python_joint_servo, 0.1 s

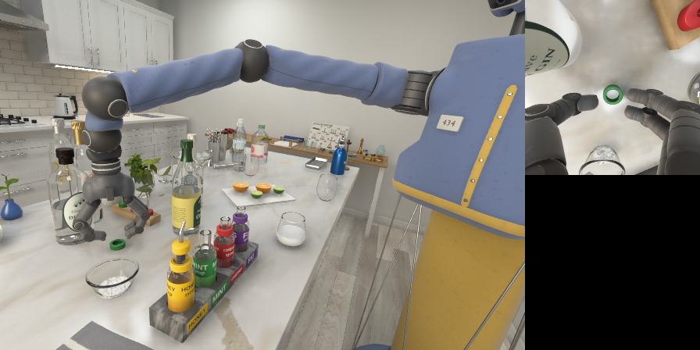R joints 97 24 -124 53 -71 24 -61, 993 -342 32, -4 0 -100, -100 -4 4, 40, tips 0 -33 158, 15 30 160, -15 30 160. Torso joints 777. Base. Camera 967 363 423, -46 -84 -29, -88 46 9
arm.servo_j([1.697, 0.413, -2.160, 0.926, -1.232, 0.424, -1.073])
arm.gripper.move(0.040)
arm.move_thumb(0.000, -0.033, 0.158)
arm.move_index(0.015, 0.030, 0.160)
arm.move_middle(-0.015, 0.030, 0.160)
torso.move(0.777)
base.move(0.000, 0.000, 0.000)

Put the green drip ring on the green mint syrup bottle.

arm.servo_j([1.676, 0.409, -2.159, 0.915, -1.215, 0.416, -1.072])
